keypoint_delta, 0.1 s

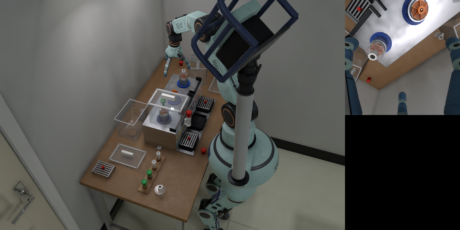R -14 1038 1380, -5 100 1, -100 -5 3, 142, tips 0 -87 143, 75 43 144, -75 43 144. Base. Camera 2078, -1 72 69, 100 2 0

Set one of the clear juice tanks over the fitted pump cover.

R464507490500499525503501474t500500501i500500500m500500500
